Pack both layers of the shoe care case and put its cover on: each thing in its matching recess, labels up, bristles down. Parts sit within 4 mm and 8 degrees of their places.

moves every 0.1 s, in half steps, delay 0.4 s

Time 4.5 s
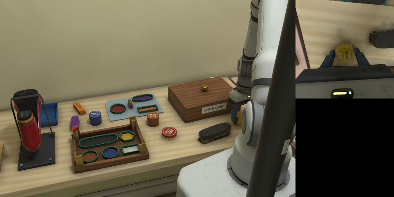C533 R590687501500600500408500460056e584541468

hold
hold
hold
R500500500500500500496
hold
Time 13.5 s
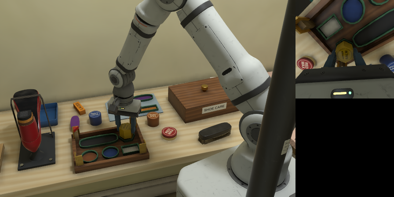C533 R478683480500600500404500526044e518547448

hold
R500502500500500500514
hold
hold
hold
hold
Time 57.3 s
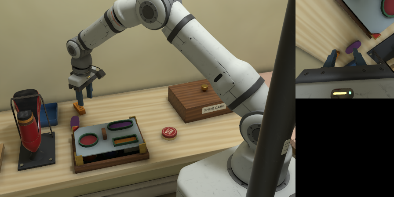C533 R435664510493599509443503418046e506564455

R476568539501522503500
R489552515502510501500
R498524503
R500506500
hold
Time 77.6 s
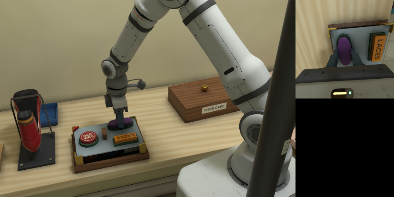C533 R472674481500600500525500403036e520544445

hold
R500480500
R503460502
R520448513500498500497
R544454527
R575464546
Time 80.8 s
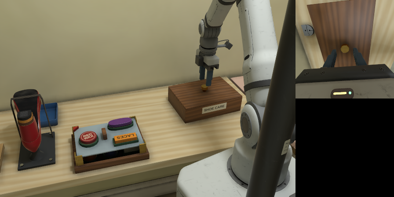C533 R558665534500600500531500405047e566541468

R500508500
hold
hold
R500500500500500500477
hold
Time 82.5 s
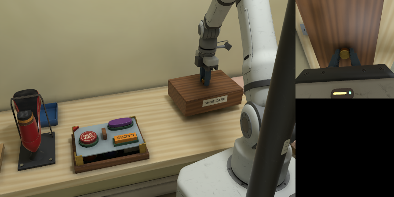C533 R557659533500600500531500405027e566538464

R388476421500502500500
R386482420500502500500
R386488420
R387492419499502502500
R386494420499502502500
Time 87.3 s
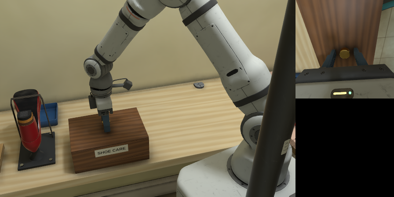C533 R462664467500600500524500403060e519540435

R500420500
R500444500
R500468500
R500488500
hold
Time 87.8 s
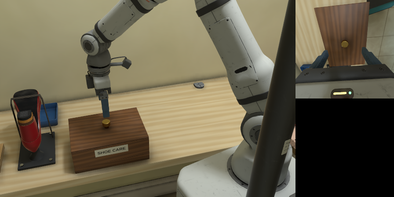C533 R462643467500600500524500403105e529532429

hold
hold
hold
hold
hold
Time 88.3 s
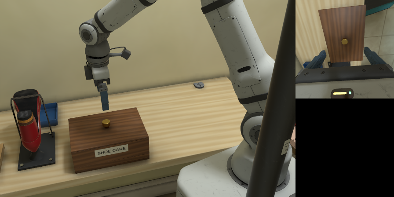C533 R462639467500600500524500403110e531531428

hold
hold
hold
hold
hold
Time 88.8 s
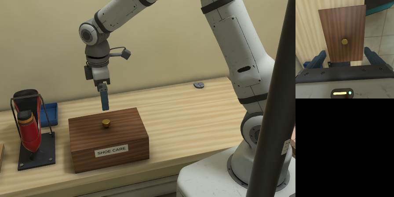C533 R462639467500600500524500403110e531531428

done
